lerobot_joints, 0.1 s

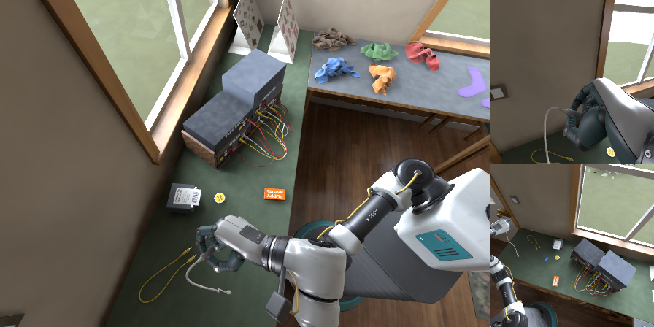R joints 73 -4 83 -52 -97 65, 611 -334 573, 67 -21 -72, 1 -96 29, 1, tips 18 35 106, 19 56 108, 7 45 63, -10 43 56, -22 42 51. Torso joints 345. Base. Camera 590 -250 1054, -31 -37 -88, -81 59 3
{"j1.pos": 73.4, "j2.pos": -4.1, "j3.pos": 82.7, "j4.pos": -52.4, "j5.pos": -97.0, "j6.pos": 65.3, "grip.pos": 1, "thumb_x.pos": 17.6, "thumb_y.pos": 34.6, "thumb_z.pos": 105.9, "index_x.pos": 18.6, "index_y.pos": 56.3, "index_z.pos": 107.7, "middle_x.pos": 6.6, "middle_y.pos": 44.7, "middle_z.pos": 62.8, "ring_x.pos": -10.1, "ring_y.pos": 42.7, "ring_z.pos": 55.7, "little_x.pos": -21.9, "little_y.pos": 42.0, "little_z.pos": 50.7, "t1.pos": 344.9, "forward.pos": 0.0, "left.pos": 0.0, "turn_left.pos": 0.0}

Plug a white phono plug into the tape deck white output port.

{"j1.pos": 73.4, "j2.pos": -4.1, "j3.pos": 83.2, "j4.pos": -52.4, "j5.pos": -97.2, "j6.pos": 65.0, "grip.pos": 0, "thumb_x.pos": 18.2, "thumb_y.pos": 39.7, "thumb_z.pos": 103.7, "index_x.pos": 19.6, "index_y.pos": 50.6, "index_z.pos": 104.5, "middle_x.pos": 6.6, "middle_y.pos": 44.5, "middle_z.pos": 62.5, "ring_x.pos": -10.2, "ring_y.pos": 42.9, "ring_z.pos": 55.4, "little_x.pos": -21.5, "little_y.pos": 41.8, "little_z.pos": 50.3, "t1.pos": 344.9, "forward.pos": -0.4, "left.pos": 0.1, "turn_left.pos": 0.0}
